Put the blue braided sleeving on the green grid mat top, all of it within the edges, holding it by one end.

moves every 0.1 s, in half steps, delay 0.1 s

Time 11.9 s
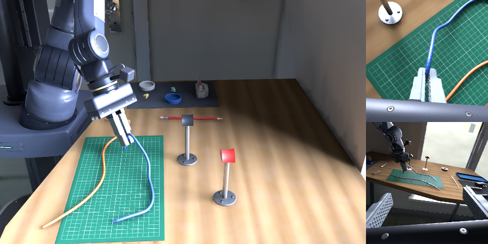C531 R336596422600507495498472404110e281546488 L470638449534589470435500424005e445533525

L488522526500506503500
L493514515
L498504506502502501500
hold
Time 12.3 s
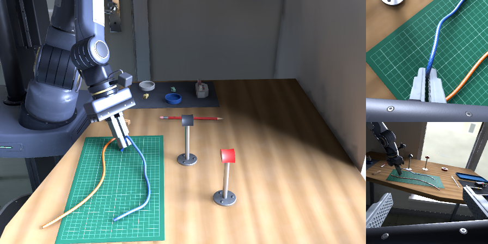C531 R336596422600507495497472404110e281546488 L467642455532589469432499427005e444533527

hold
L499502504500500500530
hold
hold
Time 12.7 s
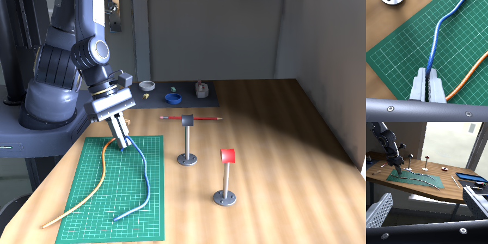C531 R336596422600507495497472404110e281546488 L467642455532590469432500427005e444533527

hold
hold
hold
L500498500
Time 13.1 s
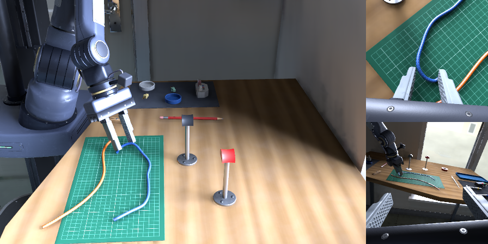C531 R336596422600507495497472404110e281546488 L467643455532590470432500427035e444533527

L496482505
L492462509
L490434512
L487416512
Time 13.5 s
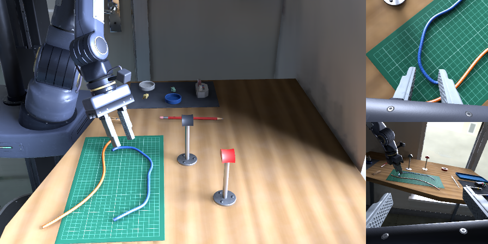C531 R336596422600507495497472404110e281546488 L466639456532590470432500427035e443535533

L489404509
L494406508
L496414505
L499428502
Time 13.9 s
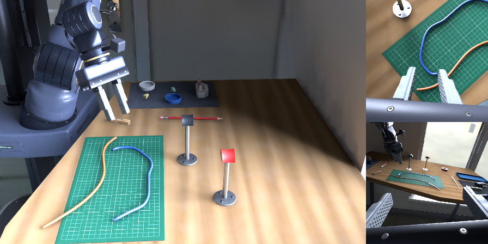C531 R336596422600507495498472404110e281546488 L464621458532590470432500427035e444542550

L500456500
L502484501
L500498503
hold
